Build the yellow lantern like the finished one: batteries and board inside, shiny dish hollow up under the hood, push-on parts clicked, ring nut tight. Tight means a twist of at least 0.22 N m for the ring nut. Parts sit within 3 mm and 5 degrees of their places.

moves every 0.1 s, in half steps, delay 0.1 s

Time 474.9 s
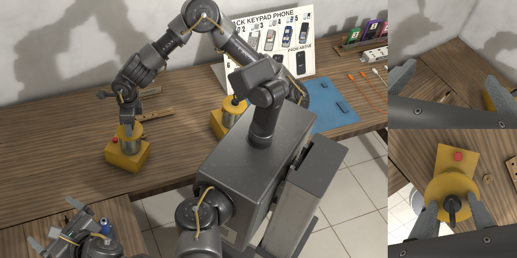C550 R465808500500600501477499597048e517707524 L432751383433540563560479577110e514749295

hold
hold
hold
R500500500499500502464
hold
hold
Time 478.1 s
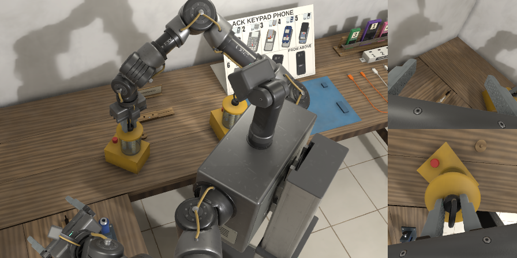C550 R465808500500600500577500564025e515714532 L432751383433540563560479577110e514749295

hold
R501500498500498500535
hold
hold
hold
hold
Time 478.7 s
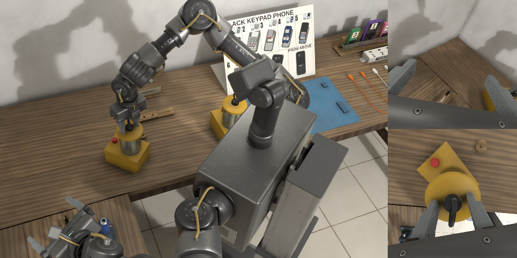C550 R465808500500600500577500564059e515714532 L432751383433540563560479577110e514749295

hold
R500486500
R500460500
R503432500
R509414502e534446485
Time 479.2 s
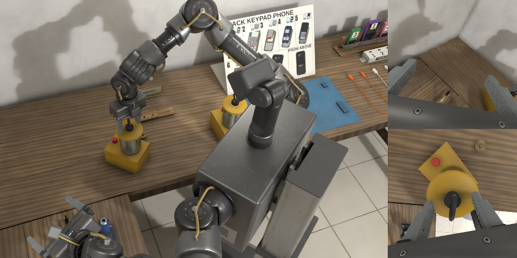C550 R465802500500600500577500564060e517710531 L432751383433540563560479577110e514749295

R533418500
R570438500
R588460499
R580474503
R554486501
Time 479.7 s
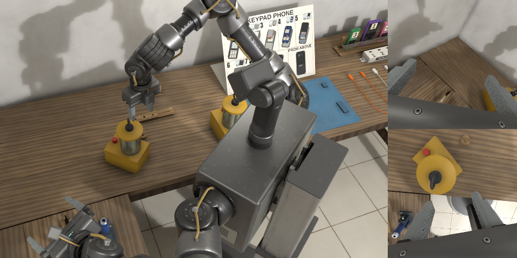C550 R479788500499600500577501564060e529699536 L432751383433540563560479577110e514749295

R526494499
hold
hold
hold
hold
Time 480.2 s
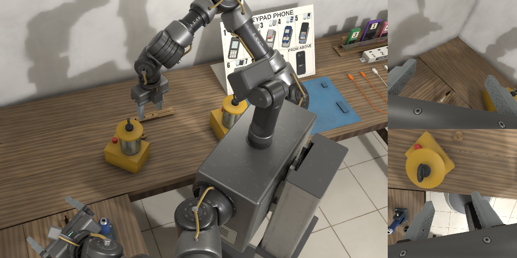C550 R483787500500600500577500564060e531699537 L432751383433540563560479577110e514749295

hold
hold
hold
hold
hold
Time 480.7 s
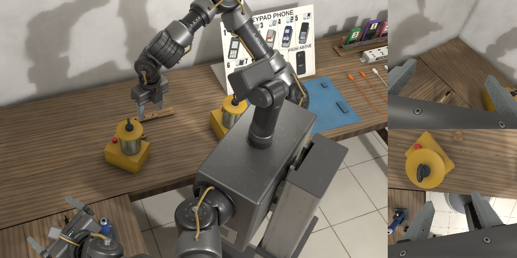C550 R483787500500600500577500564060e531699537 L432751383433540563560479577110e514749295

hold
hold
hold
hold
hold
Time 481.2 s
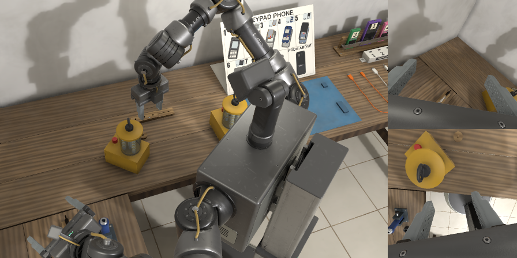C550 R483787500500600500577500564060e531699537 L432751383433540563560479577110e514749295

hold
hold
hold
hold
hold
